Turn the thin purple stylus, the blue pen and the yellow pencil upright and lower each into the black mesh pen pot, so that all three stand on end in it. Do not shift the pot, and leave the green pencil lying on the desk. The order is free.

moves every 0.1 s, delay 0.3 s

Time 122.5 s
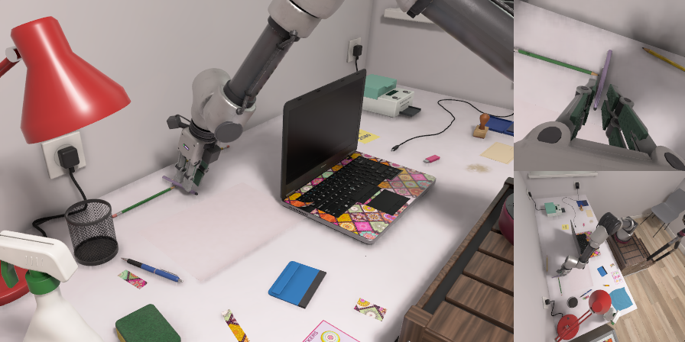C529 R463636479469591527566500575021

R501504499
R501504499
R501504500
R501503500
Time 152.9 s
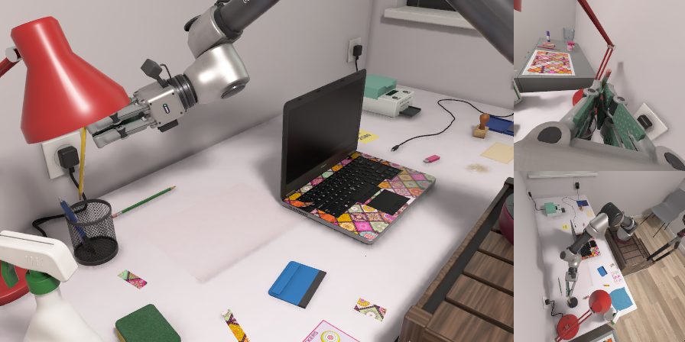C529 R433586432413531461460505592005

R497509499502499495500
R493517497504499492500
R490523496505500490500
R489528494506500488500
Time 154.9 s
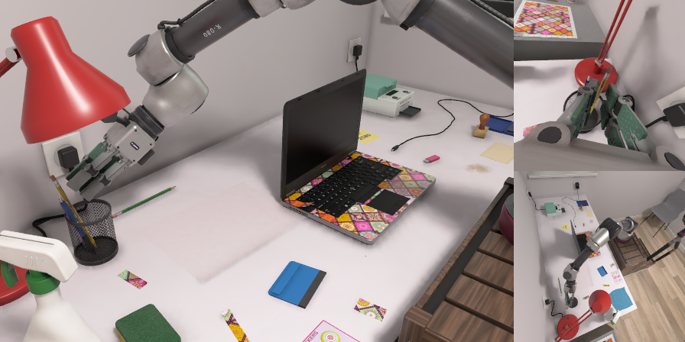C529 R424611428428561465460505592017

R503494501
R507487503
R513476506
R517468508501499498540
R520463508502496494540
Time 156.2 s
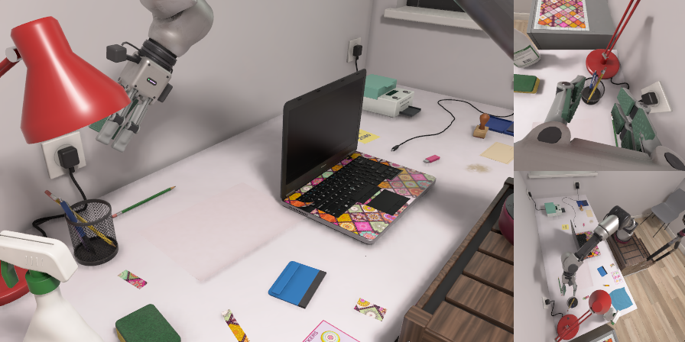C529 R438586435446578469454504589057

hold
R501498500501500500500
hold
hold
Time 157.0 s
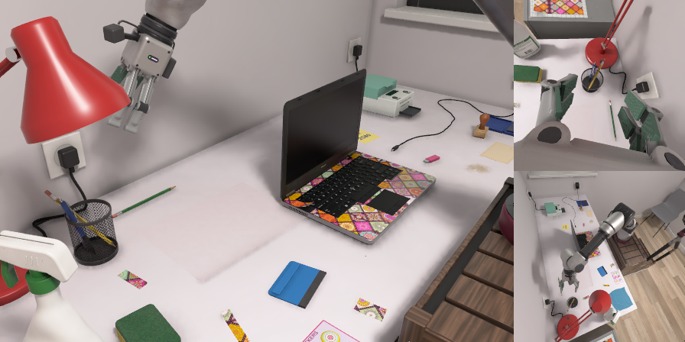C529 R441580437452585477457500590080

hold
hold
hold
hold
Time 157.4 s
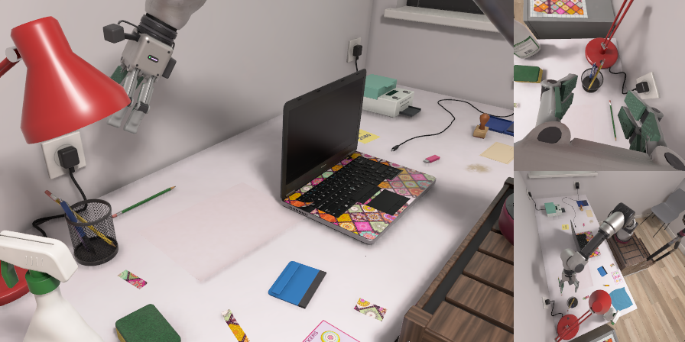C529 R441580437452585477457500590080

hold
hold
hold
hold
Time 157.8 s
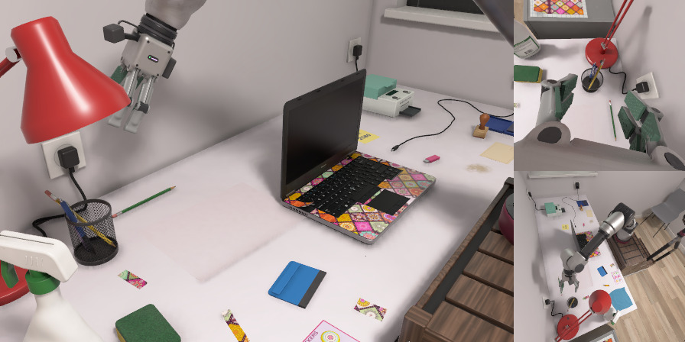C529 R441580437452585477457500590080

done
